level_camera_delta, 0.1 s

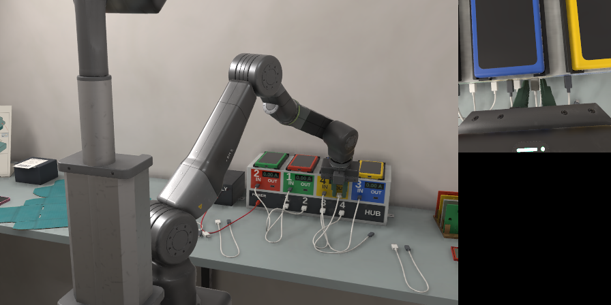R 353 540 1480, 12 90 41, 95 1 -30, 20. Base. Camera 641, 0 27 96, 100 -1 0

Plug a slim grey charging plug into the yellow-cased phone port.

R499493496500500500510 B500500500
